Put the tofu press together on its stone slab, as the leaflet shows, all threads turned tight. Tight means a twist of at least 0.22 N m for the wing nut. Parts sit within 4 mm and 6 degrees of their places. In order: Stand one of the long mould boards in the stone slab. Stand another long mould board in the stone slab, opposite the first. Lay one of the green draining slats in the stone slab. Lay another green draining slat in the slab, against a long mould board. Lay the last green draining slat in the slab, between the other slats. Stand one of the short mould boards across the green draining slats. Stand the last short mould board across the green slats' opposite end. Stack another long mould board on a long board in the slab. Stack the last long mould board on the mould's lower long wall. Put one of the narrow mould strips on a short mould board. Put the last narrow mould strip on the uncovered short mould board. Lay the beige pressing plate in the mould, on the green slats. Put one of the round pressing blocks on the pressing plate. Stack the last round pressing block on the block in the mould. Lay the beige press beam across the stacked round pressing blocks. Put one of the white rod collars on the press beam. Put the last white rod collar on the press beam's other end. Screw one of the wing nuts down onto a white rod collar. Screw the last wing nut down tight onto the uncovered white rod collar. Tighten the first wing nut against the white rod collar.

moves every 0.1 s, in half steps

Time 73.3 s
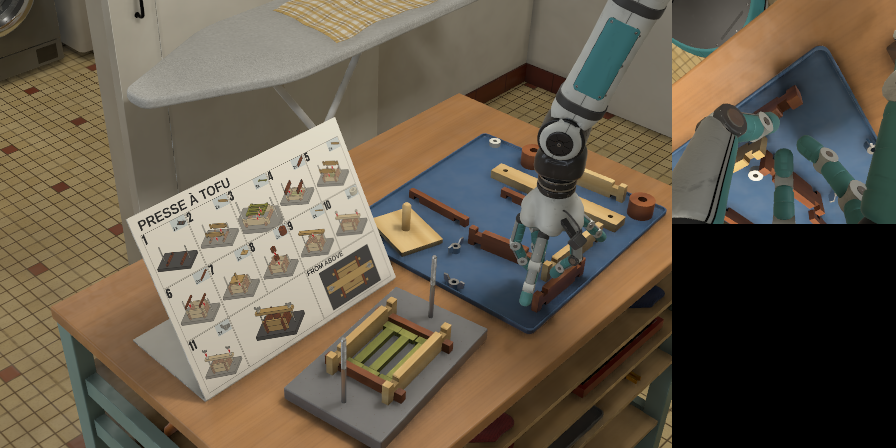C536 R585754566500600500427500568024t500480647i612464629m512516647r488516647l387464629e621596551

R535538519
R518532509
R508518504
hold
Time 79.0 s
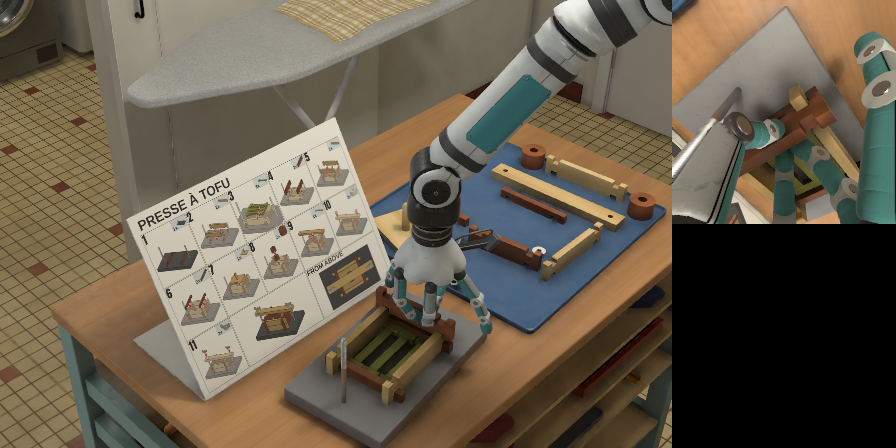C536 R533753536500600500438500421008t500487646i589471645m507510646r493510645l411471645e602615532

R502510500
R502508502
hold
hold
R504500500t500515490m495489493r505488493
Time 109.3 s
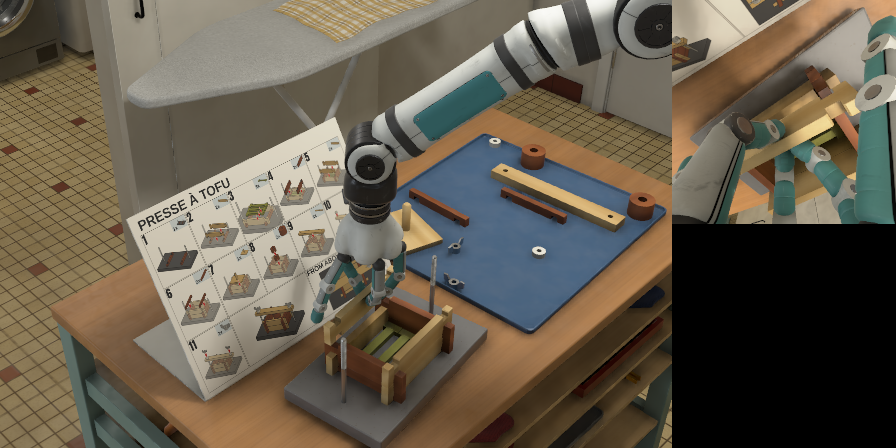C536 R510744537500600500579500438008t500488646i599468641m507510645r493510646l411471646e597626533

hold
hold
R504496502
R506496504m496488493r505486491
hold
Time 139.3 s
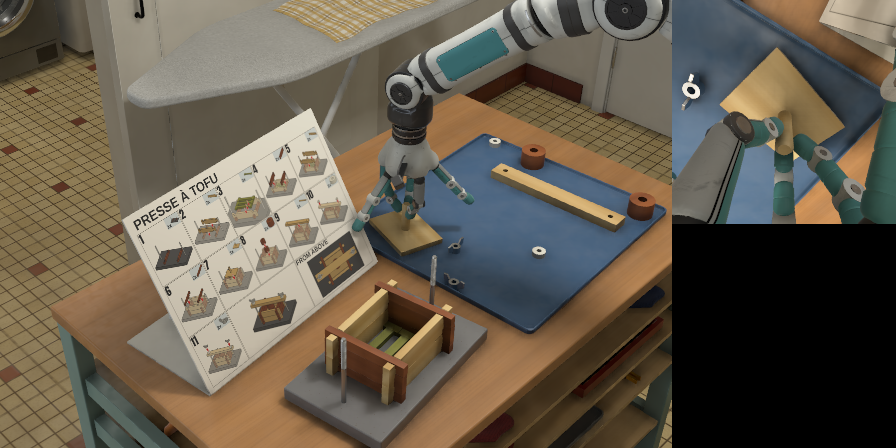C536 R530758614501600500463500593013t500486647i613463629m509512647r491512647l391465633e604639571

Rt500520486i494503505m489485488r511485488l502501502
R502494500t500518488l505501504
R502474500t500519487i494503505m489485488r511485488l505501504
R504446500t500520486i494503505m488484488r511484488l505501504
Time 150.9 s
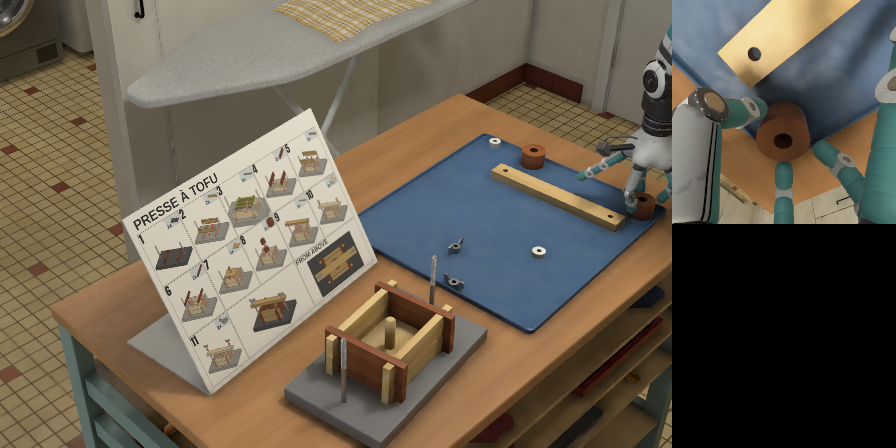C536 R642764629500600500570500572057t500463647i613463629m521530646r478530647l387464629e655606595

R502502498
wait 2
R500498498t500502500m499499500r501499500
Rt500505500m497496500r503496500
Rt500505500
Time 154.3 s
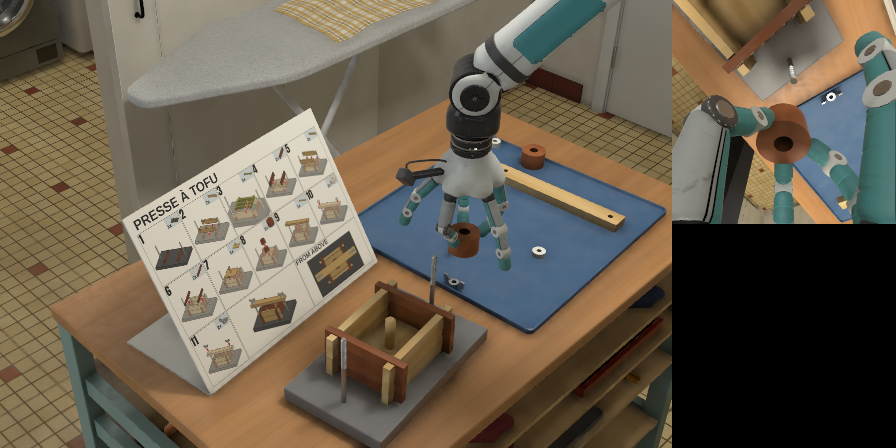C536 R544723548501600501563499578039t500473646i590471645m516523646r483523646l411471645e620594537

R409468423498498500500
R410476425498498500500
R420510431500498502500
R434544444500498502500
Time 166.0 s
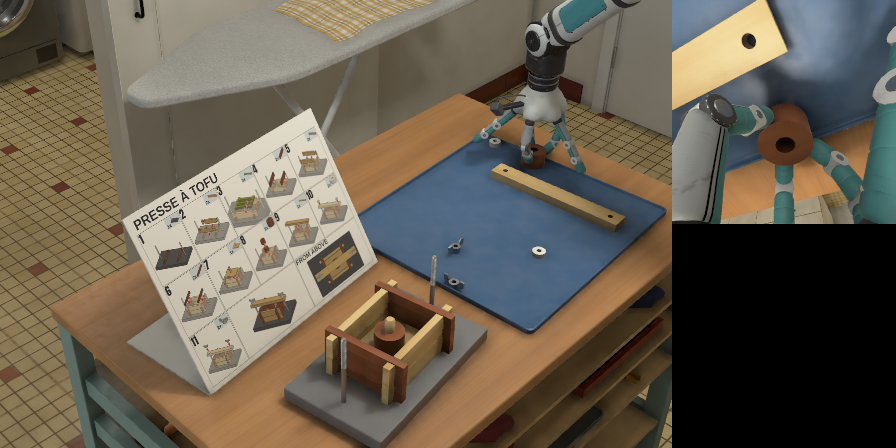C536 R599765674501600500554500584041t500472645i611464631m517524646r484523646l390464632e637638604

R494466486i493502506m488483490r511484491l506502505
R483450463t500522489i494502505m488482490r511484491l506502505
R466448433i494502505l506502505
R451452406500502500500i494502505l506502504
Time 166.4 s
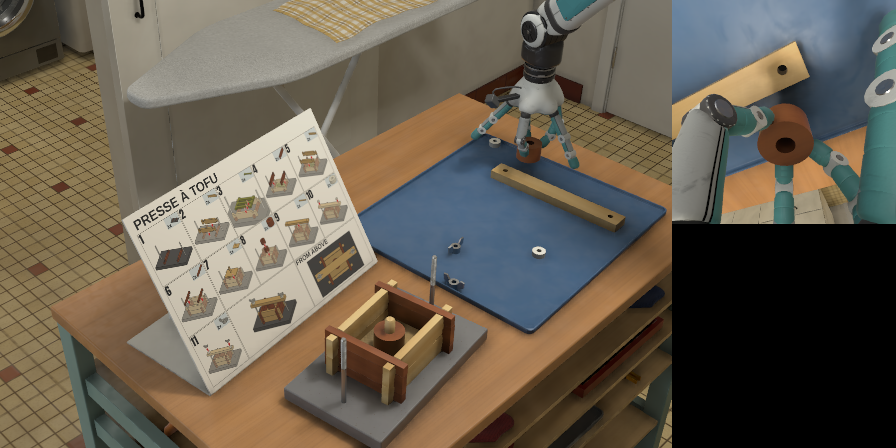C536 R593755663500600500554500584040t500473645i603466638m517524646r484522646l397466638e635628599

R444460392l506502504
R440464388500502500500
R442466388m488481490l505502503
R442466388498502500500
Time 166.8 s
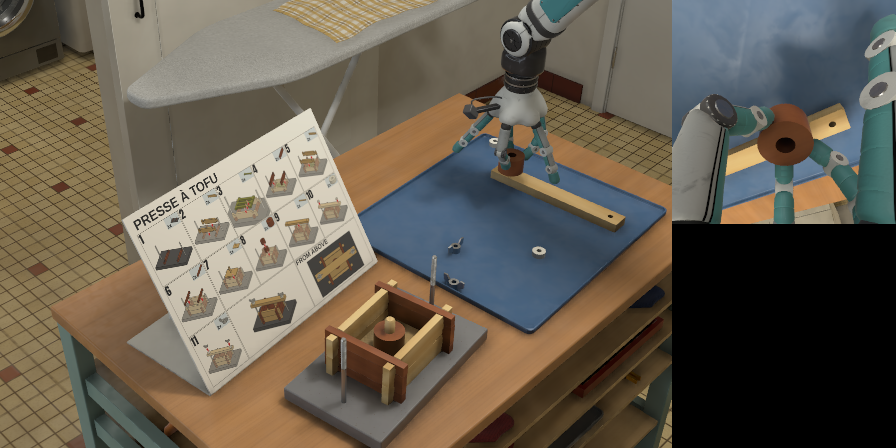C536 R581748642500600501555499584040t500473645i600468640m517524646r484522646l402468641e629614586

R442466388
R442466388498502500500l504501502
R442466388
R442466388500502502500
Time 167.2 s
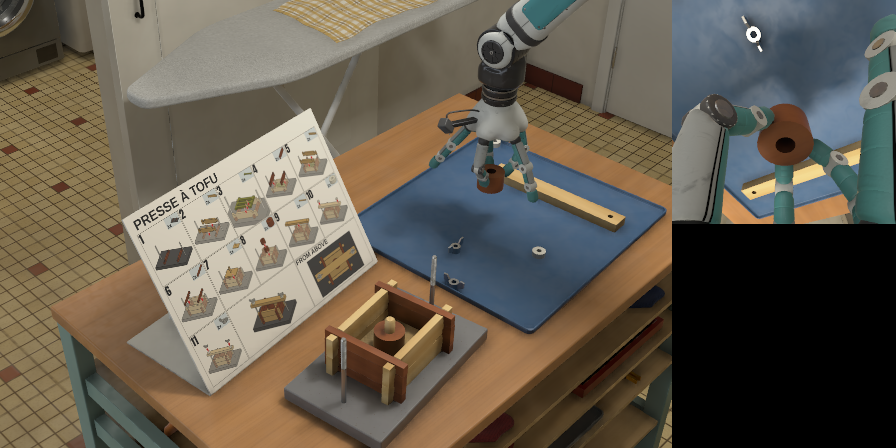C536 R566740614501600501556499583040t500473645i600468640m517524646r484522646l408470644e624605572

R444466388l503501501
R444466390498502500500
R442466390498502500500
R442468390
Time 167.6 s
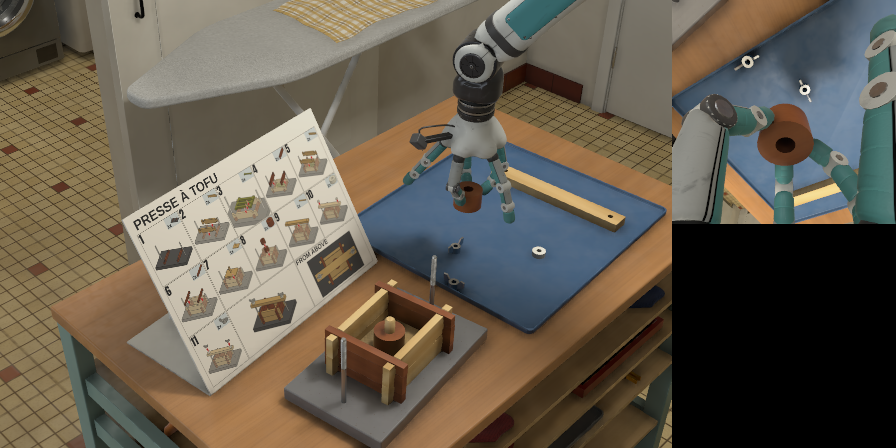C536 R554734592500600501557499582040t500473645i600468640m517524646r484522646l410471645e620600558

R444466390498502500500
R444466390
R444466390498502502500
R442466390m489481489l501500500
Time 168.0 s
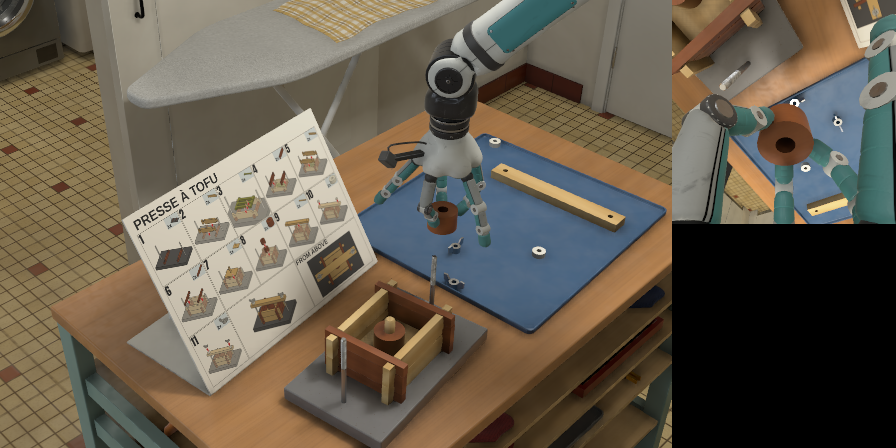C536 R539726564500600500559500581040t500473645i600468640m517524646r484522646l410471645e617599546

R442466390500502500500
R444468388500502500500
R444468388498502502500
R445488396498502502500
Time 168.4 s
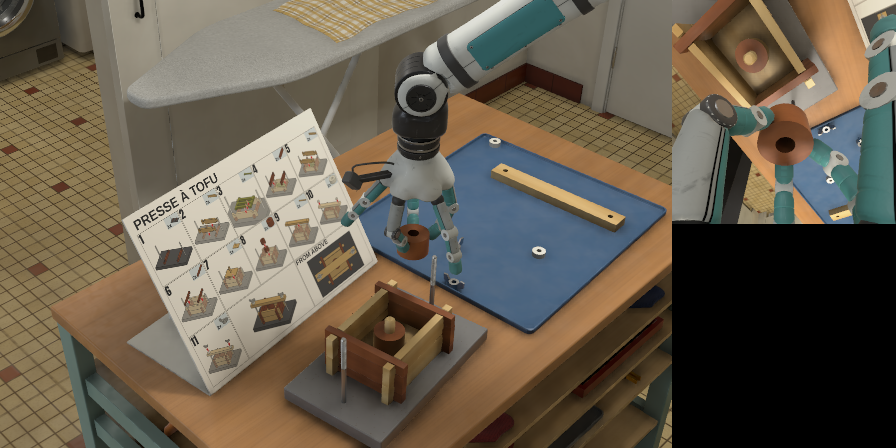C536 R525719539500600501560500580040t500472645i600468640m517524646r484522646l411471645e612601534

R451522406
R464554431
R483572465
R496570490
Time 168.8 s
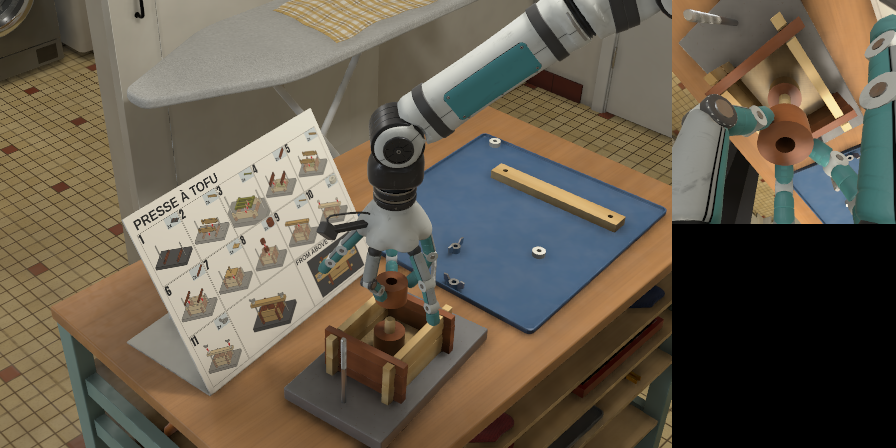C536 R518732526501600500560499580040t500472646i600468640m517524646r484522646l411471645e604612528

R502554500
R504534500
hold
hold
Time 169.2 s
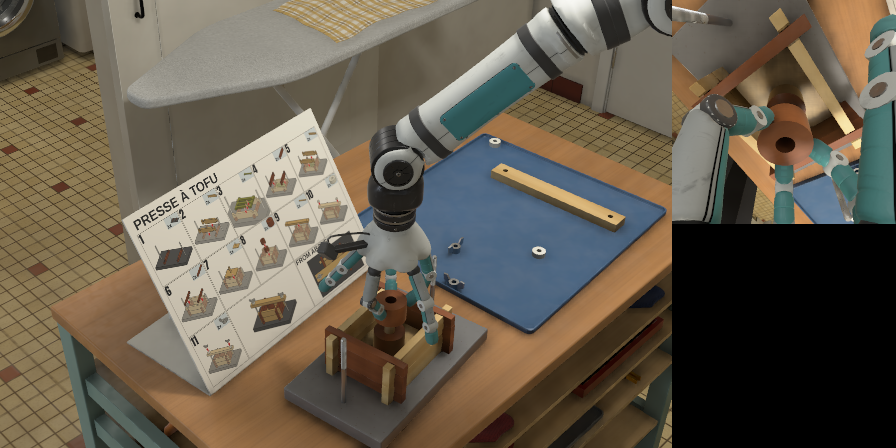C536 R518739526500600500560500580040t500472646i600468640m517524646r484522646l411471645e601616527

hold
R504498502500502500500
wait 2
Rm489480489
R502500502
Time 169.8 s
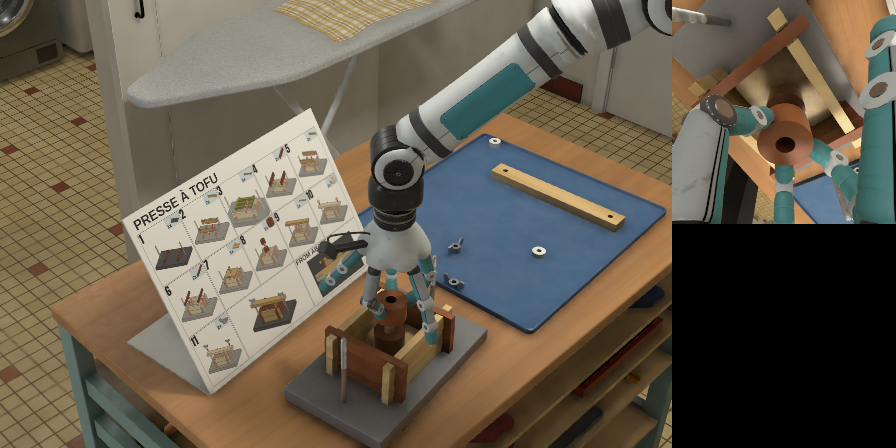C536 R518739526500600500561500579040t500472646i600468640m517524646r484522645l411471645e601616528

R502504504
R502508502
R502508500
R504508500
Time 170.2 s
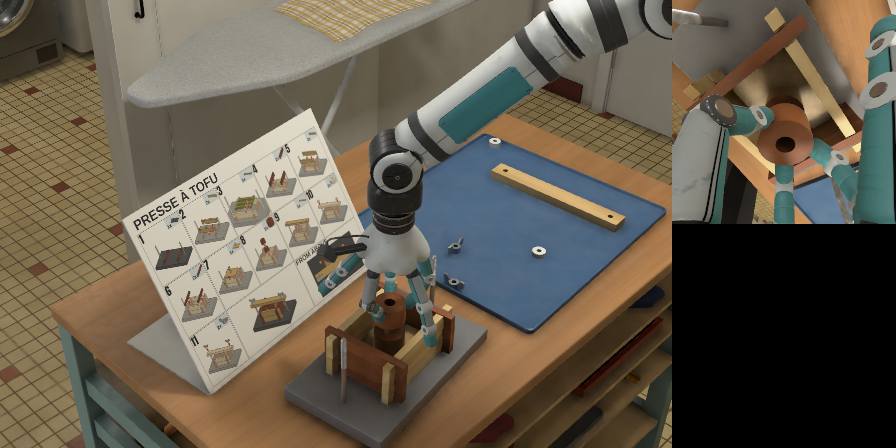C536 R518741527500600500561500579040t500472646i600468640m517523646r484522645l411471645e601617528

R504508500
R504510502t500522488r509485492
R502508502
R502508500
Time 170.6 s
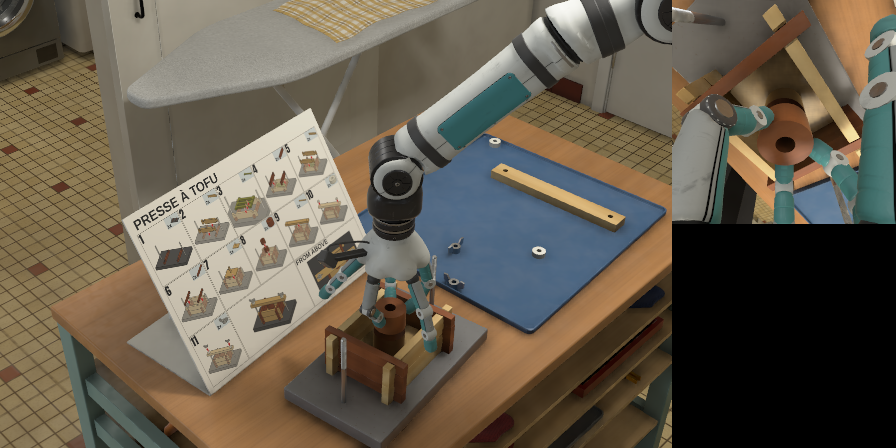C536 R518743527500600500561500579040t500472646i600468640m517524646r484522645l411471645e600619528

R504508500
R504508500
R504510500
R502508500
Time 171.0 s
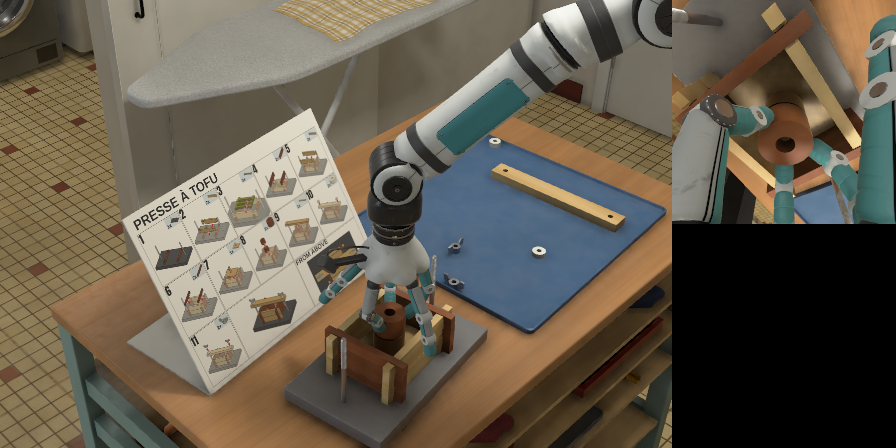C536 R518746527500600500561500579040t500472646i600468640m517524646r484522645l411471645e599620528

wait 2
Rt500515493m493486493r506490495
Rt500504499m498497499r502498499
R504498500t500499500m500501500r500501500
hold
Rt500499500m501500500r499500500
Rm501500500r499500500
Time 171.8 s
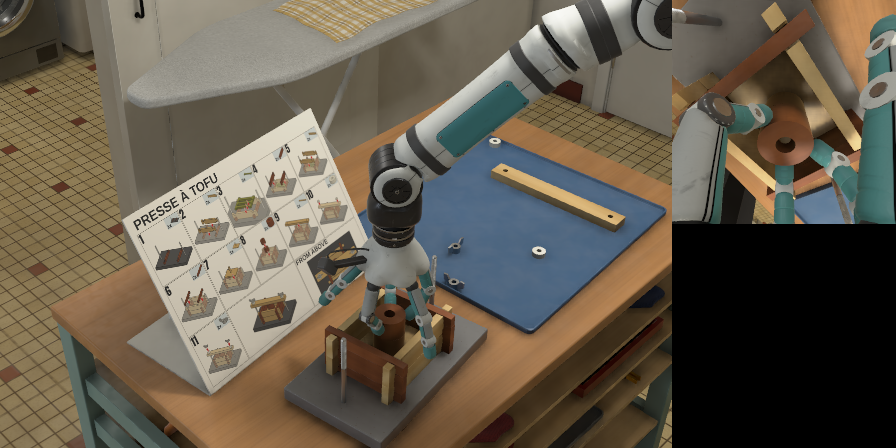C536 R518746527500600500561500579044t500470646i600468640m518526646r483524646l411471645e599621528

R504494502t500496500i502499499m503502500r497504500l497499499
R502488502m503503500r497504500
R502470500m502502500r498503500
R504448500i504499497r499502500l489497494
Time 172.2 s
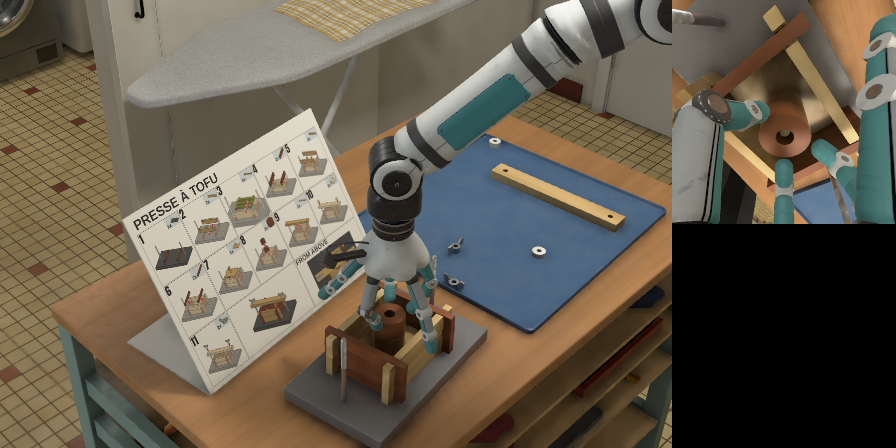C536 R518743527500600500561500579051t500466646i600467640m521528646r481527646l409470644e600619528

R510422508t500499500i508498494r499501500l487496492
R519406521i507498495m500501500l487496492
R540424549l488496491
R561454580500502500500t500499500i504498496r499501500l491497493
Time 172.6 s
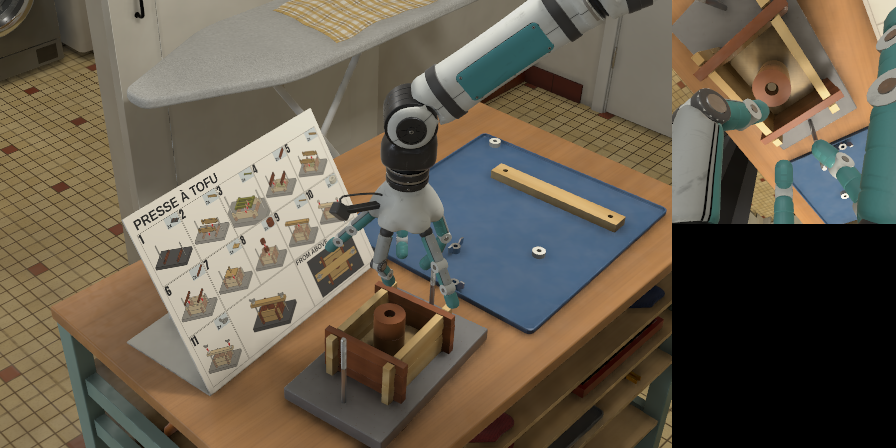C536 R524726534499600500561500579053t500465646i606465635m521529646r480528646l392465634e608607530

R573490595i505498495l494498495
R575514599500502500500i506498495l497499497
R575526599500502498500
R575526599500502498500l499500499
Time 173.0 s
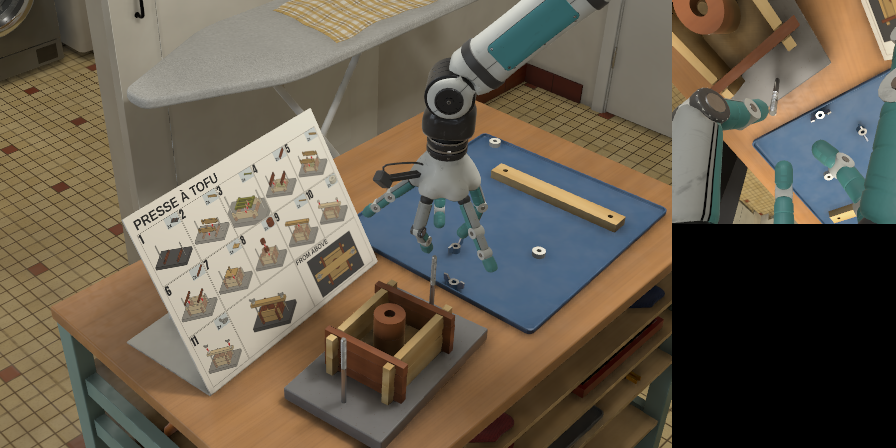C536 R540729556500600500562501578055t500465646i612463630m521529646r479529646l390464632e615599540

R577528599502502500500l497499497
R577526599502502500500
R577526597500502500500
R577526599500504500500
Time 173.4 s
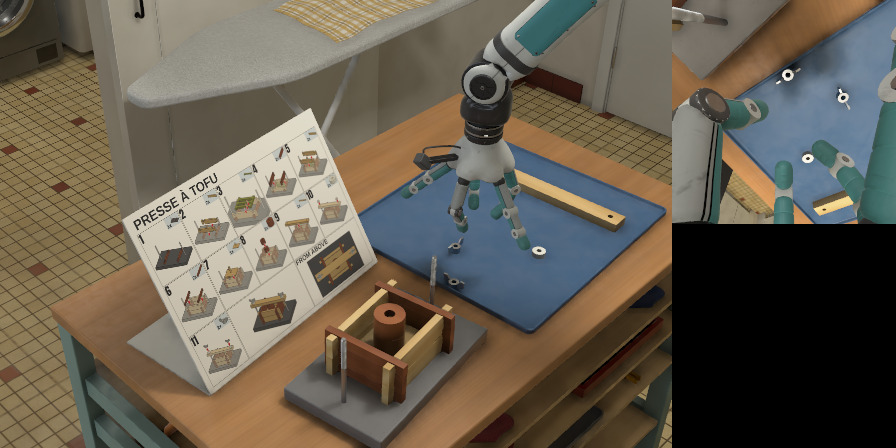C536 R557735578499600499564501577055t500465646i613463629m521529646r479529646l388464630e620597551

R577526599
R577526599
R577526599502502498500
R577526599
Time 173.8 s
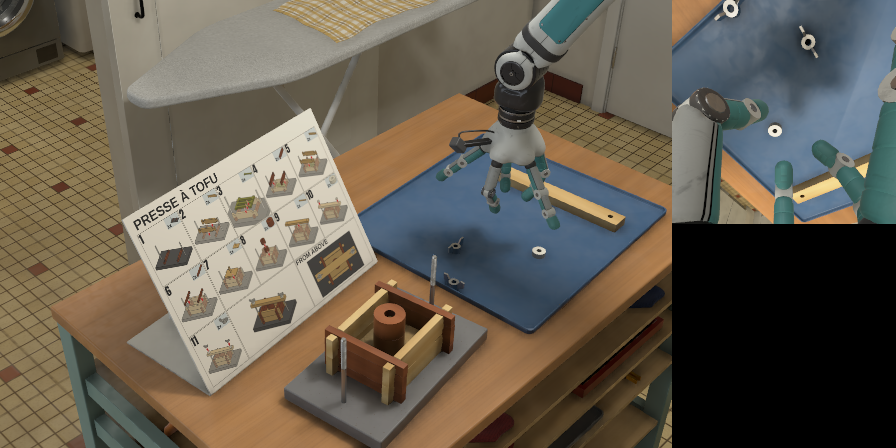C536 R573741600500600500565500576055t500465646i613463629m521529646r479529646l388464630e625598563

R575526599502502500500
R575526599500504500500
R577526597
R575528597502502500500
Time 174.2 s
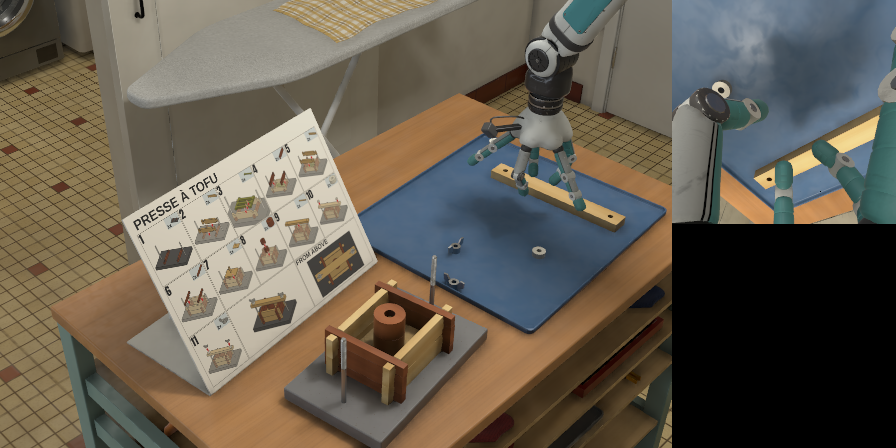C536 R590748622500600499566501575055t500465646i613463629m521529646r479529646l388464630e631602576

R573530595
R567534586502502500500
R554540570
R538546549
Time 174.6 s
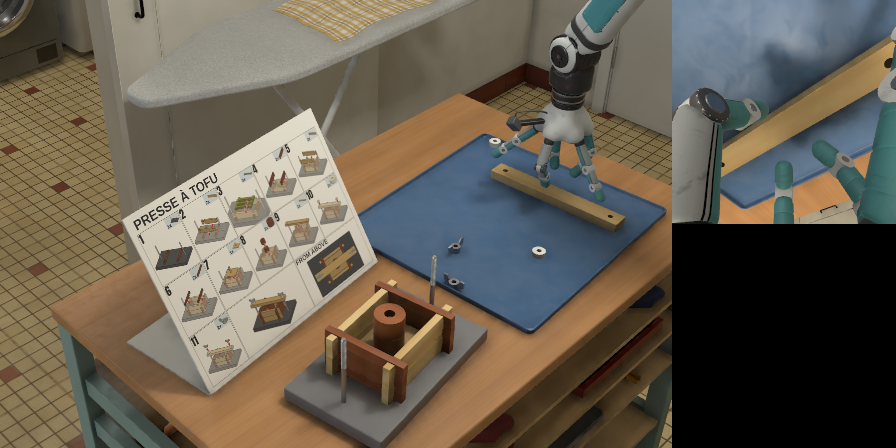C536 R603756639499600499567501574055t500465646i613463629m521529646r479529646l388464630e637610589

R521546525
R508538508
R502520500
hold
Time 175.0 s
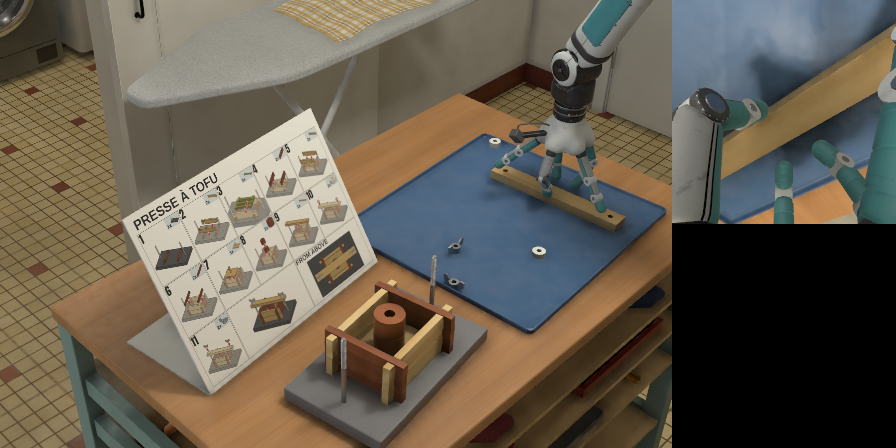C536 R605764642500600500567500574055t500465646i613463629m521529646r479529646l388464630e637616593

R502498498
R502498498500502500500
hold
hold
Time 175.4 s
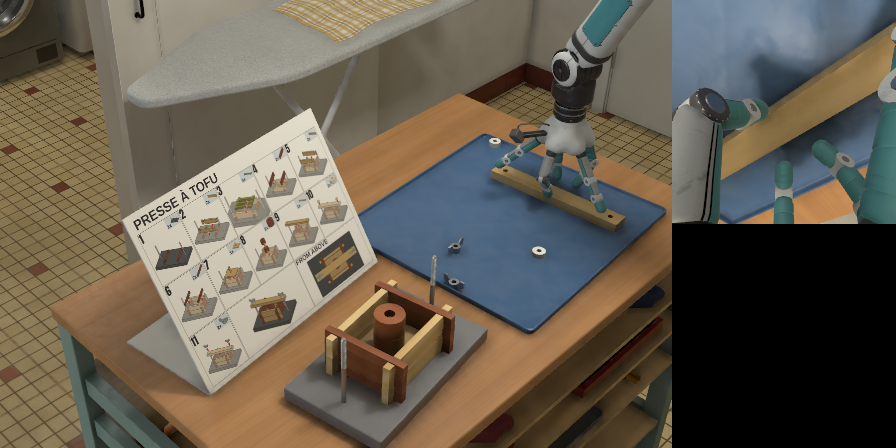C536 R605763642500600500568500573055t500465646i613463629m521529646r479529646l388464630e637616593

R500508498
R498516496
R498520496
R500518498
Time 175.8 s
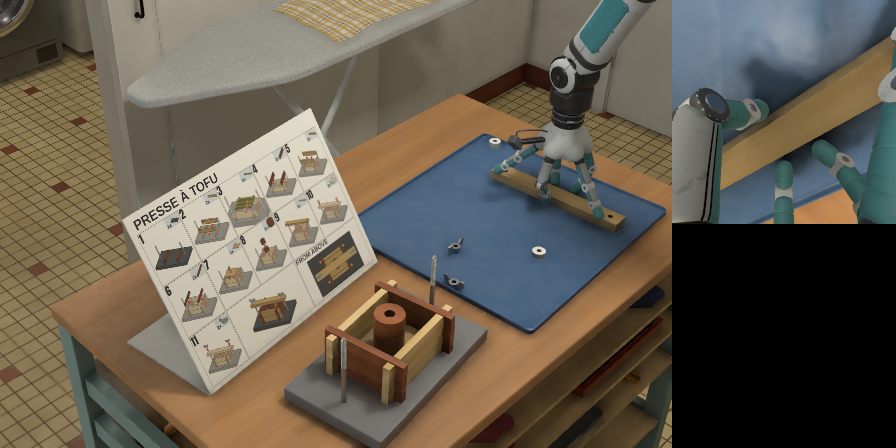C536 R604767641500600500568500573055t500465646i613463629m521529646r479529646l388464630e636619594

hold
hold
hold
R502500498
hold
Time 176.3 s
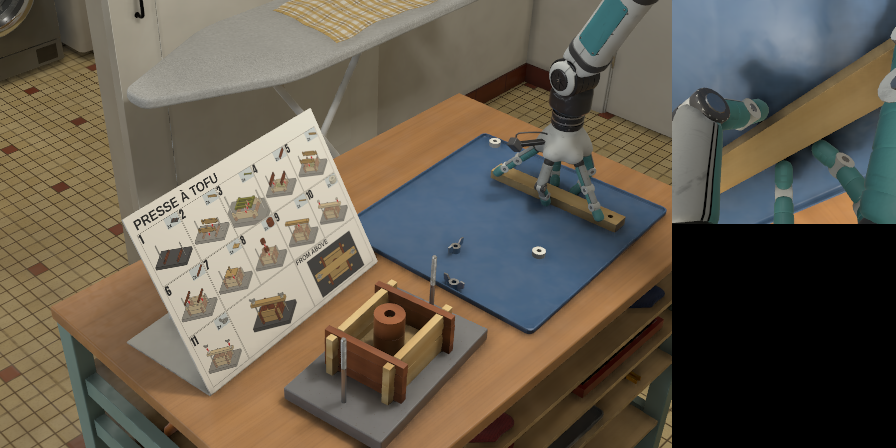C536 R604768641500600500568500573055t500465646i613463629m521529646r479529646l388464630e635620595

hold
R502498500
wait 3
Rt500502500m498497500r501498500l499500499
Rt500506500m496494500r503496500
Rt500509500m494492500r505493500
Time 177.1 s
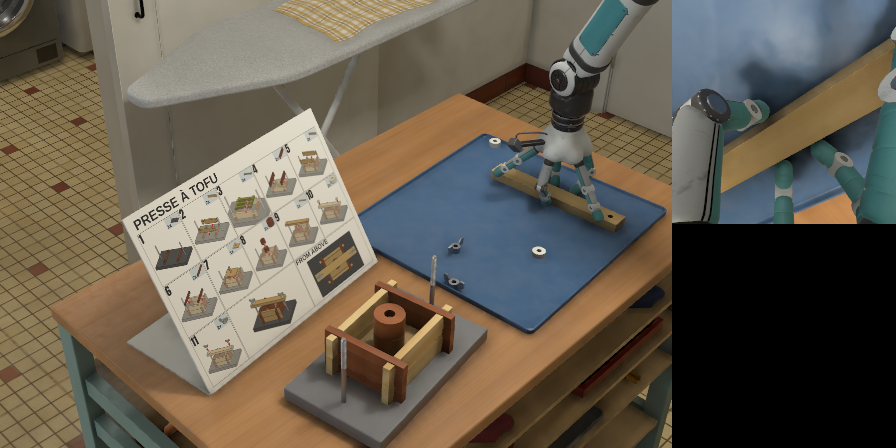C536 R604768641500600500568500573050t500467646i613463629m519527647r480527646l389464631e635620595

Rt500506501m497496500r506493501
Rt500504501m497496500r502497501
Rt500499500r503497500
Rt500509496i498501502m495493497r504494497l499500499
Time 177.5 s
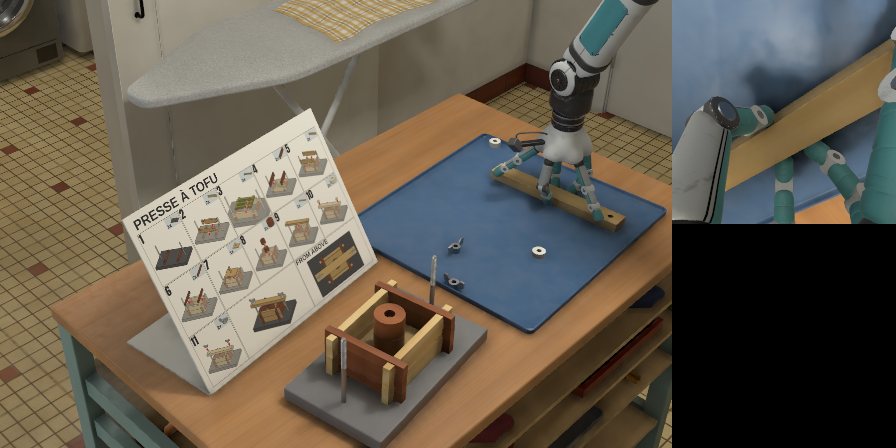C536 R604768641500600500568500573038t500472647i613463629m515522647r484522647l389464631e635620595

Rt500517491i495502504m491487493r508488493l502500502
R502486498t500521489i494502505m491486491r509487491l505501504
R498462494500498500500t500519490i494502505r507488493l507502505
R485442477500492500500t500520490i494502505m493485492r506487493l506502505
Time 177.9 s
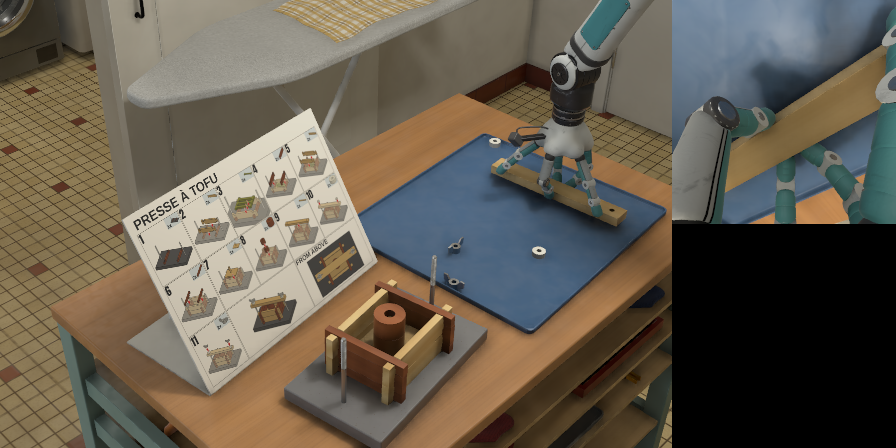C536 R604763641500600500567500574033t500474646i606466635m512520645r488520645l396466636e636617593

R466432451500480500500t500522489i494502505m493484492r506485493l506502505
R446436426500470500500t500523487i494502504m493483491r506484492l506502504
R433448410500462500500i494502504l503501502
R427458399500460498500t500521489i494502504m494483492r505484493l502501501
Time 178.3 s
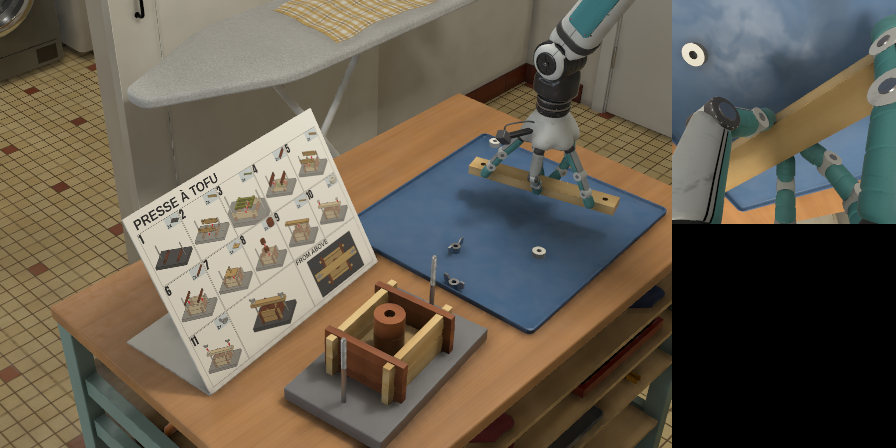C536 R591751624500600500547500588033t500474646i599468640m512520645r488520645l401468640e632606581

R425462397498458500500i493502504m495483492l503501502
R425464399498458500500
R427464399498458500500t500520489m496483492r504485493l504501502
R427462399498458500500t500520490i497501502m496484493r503485494l502501501
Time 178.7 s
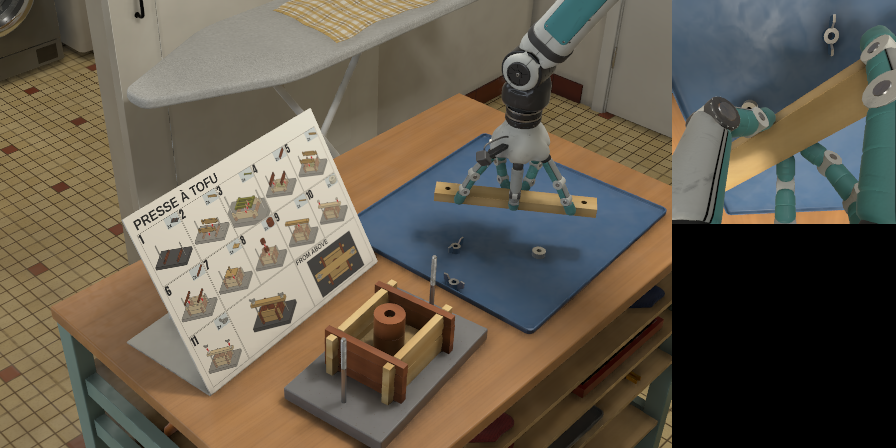C536 R574743601501600500516500599033t500474646i593470643m513520645r488520645l405469643e626600567

R425462399498458502500t500519490i497501501m497484493r502486494
R425464399498458502500l502501501
R427462401500458500500t500518490r501486494
R427462401500458500500t500518491i499501501m498485494l502501501
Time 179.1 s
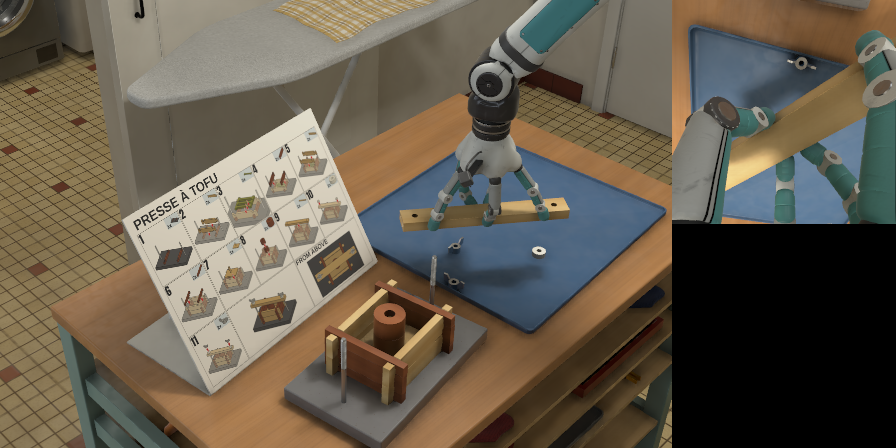C536 R557735578501600501483499599033t500474646i590471645m513520645r487520645l407470644e621597554

R427464401498458500500m499485494l502501501
R427464401498460500500r501487495l502501501
R427462399498460502500
R427462399498458502500
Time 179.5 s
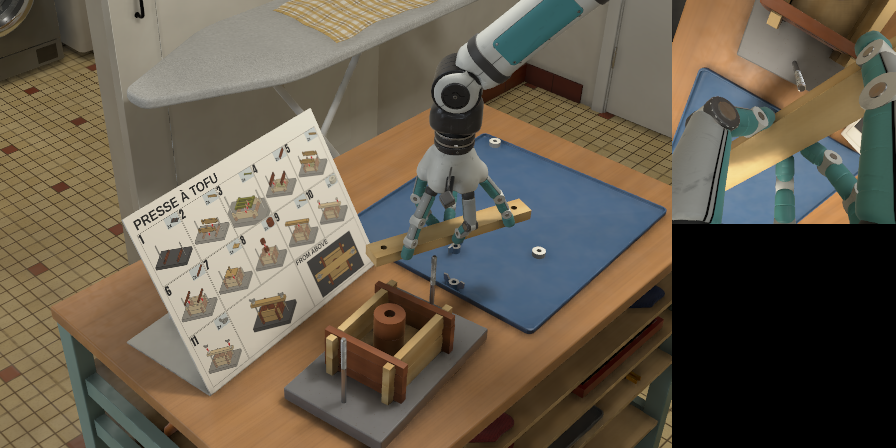C536 R540727556501600501453500588033t500473646i590471645m513520646r487520645l408470644e617598542

R427462401498458500500m500485494r500487495l502501501
R427466401498458500500
R429472404498460502500
R439492416500464502500r499487495l502501501
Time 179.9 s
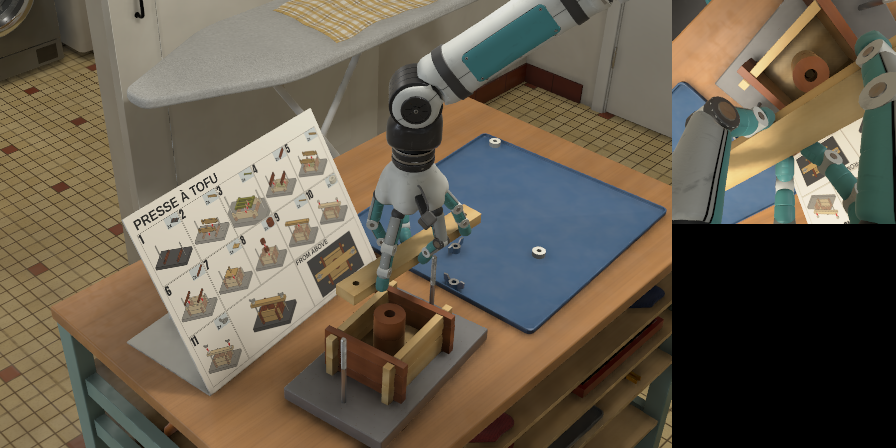C536 R523721534501600500428500569033t500473646i590471645m513520646r487520645l409470645e611603532

R456522436500472500500
R473542461498484500500
R490544486498494502500m501485495r498487496
R500530498
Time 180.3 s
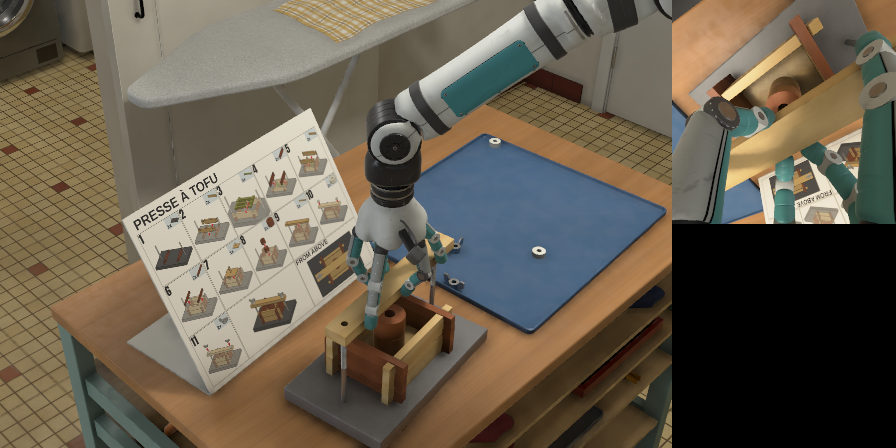C536 R518730527501600500421501561033t500473646i590471645m513520646r487520646l410471645e604612528

R504510502
hold
R504496500t500518491m502485495r497487495
Rt500517491m503486495r496487496
hold
Rr496488496
R504496502
hold
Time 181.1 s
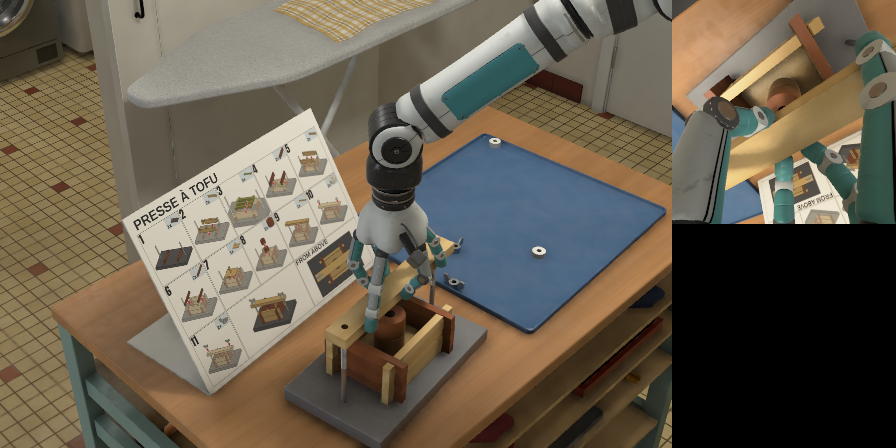C536 R518731527500600500421500561034t500473646i590471645m514520646r486520646l410470645e604613528

R504496502
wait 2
Rt500519491m503485495r496487496
R500500500
R498502500500498500500
R500504500
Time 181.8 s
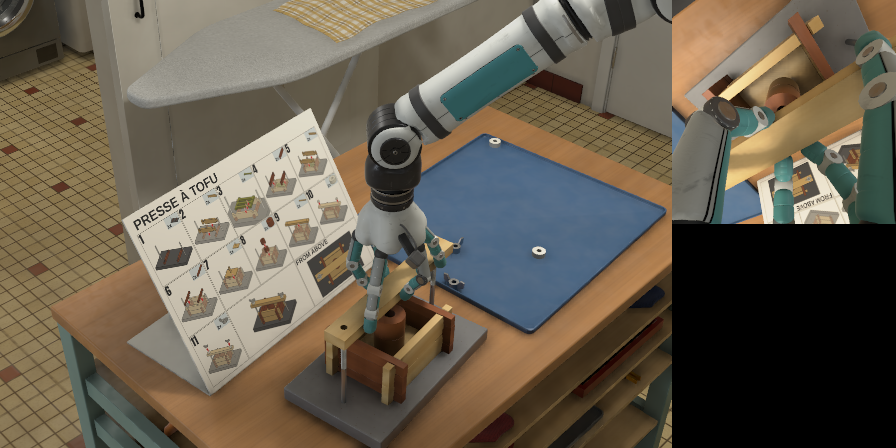C536 R517732527501600500421500561034t500473647i590471645m514519646r485519646l410470645e603613528

R502506500t500518490m504486495
R502508500
R504508502
R504508502
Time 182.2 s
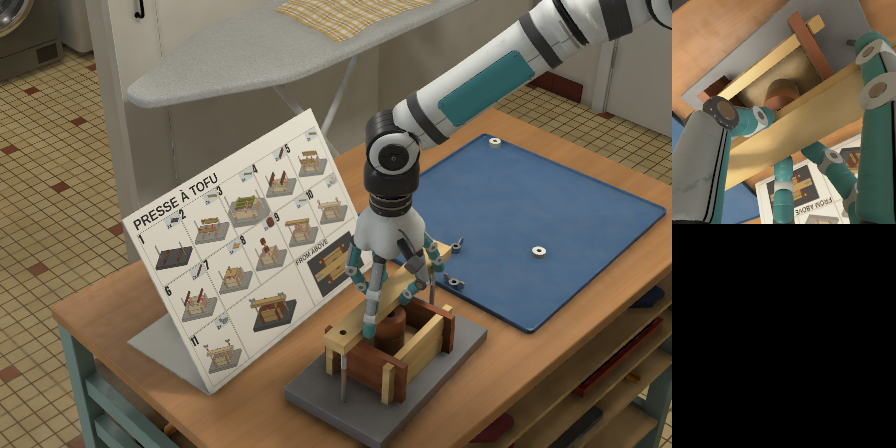C536 R517734527501600500420500561034t500473646i590471645m514519646r485519646l410470645e602615528

R504508500t500521489m503484494r497486495
R502508500t500522488
R502508500t500521489
R504508500
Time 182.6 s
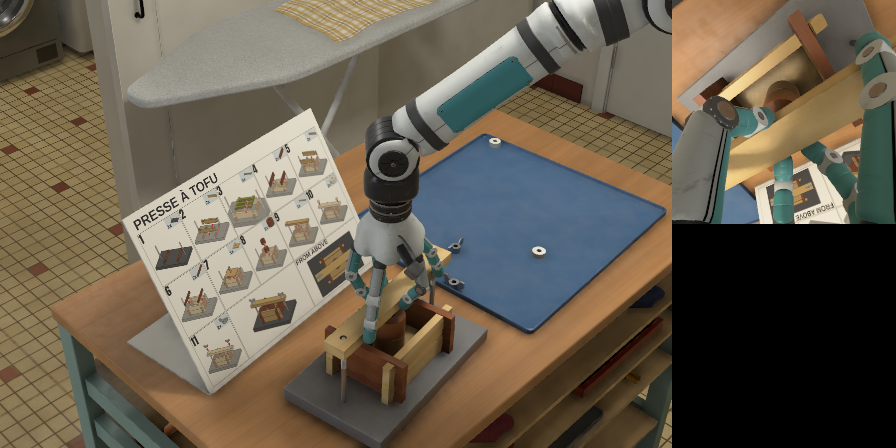C536 R517736527501600500420501561034t500473646i590471645m514519646r485519646l410470645e601616528

R504508500
R504508502
R502508502
R502508500
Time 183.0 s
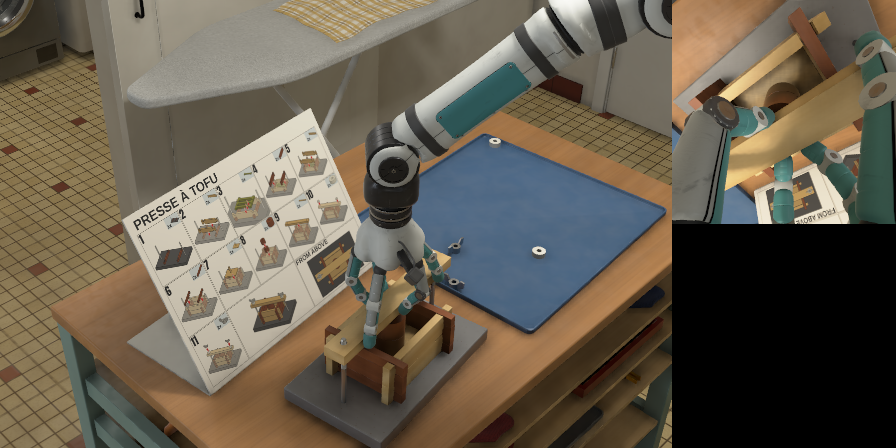C536 R517739527501600500420501561034t500473646i590471645m514519646r485519646l410470645e601617528

R502508500
R504508500
R504504502
hold
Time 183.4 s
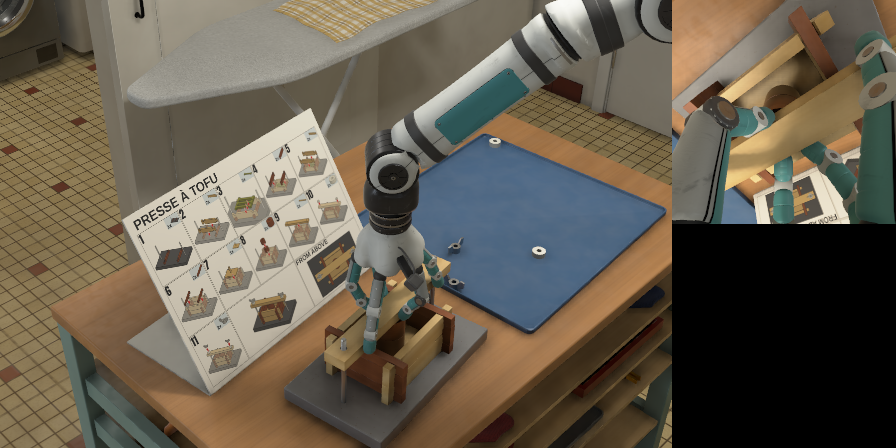C536 R517741527501600500420501561034t500473646i590471645m514519646r485519646l410470645e600619528

R502498500
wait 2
Rt500512495i500500499m501491498r500493498l501500500
Rt500501500i500500499m500499500r500499500l501500500
Rt500499500i501500500m501500500r499500500l499500500
Ri501500500m501500500r499500500l499500500
R504496500t500500499m502500499r499500499
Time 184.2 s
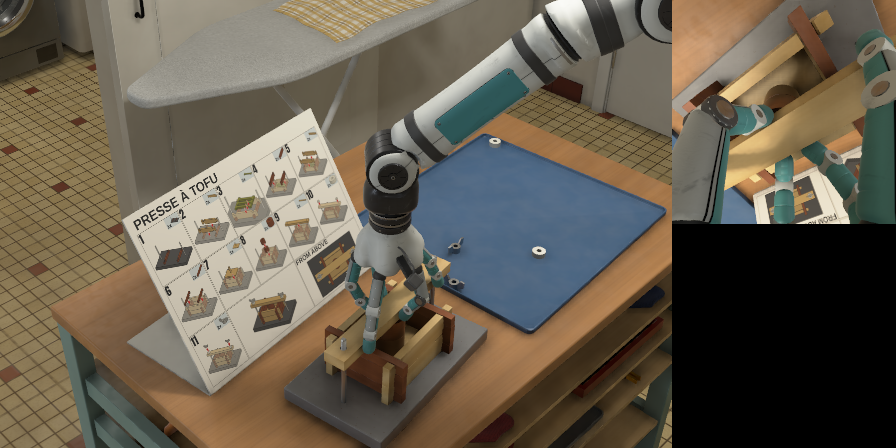C536 R517741527501600500420500561037t500471647i591470645m514521646r485521646l409470645e600619528

Rt500500499m502501500r499501500
R504494500t500497500m503503500r497503500
R504488502t500496500m503503500r496503500
R506470504t500497500r498502500
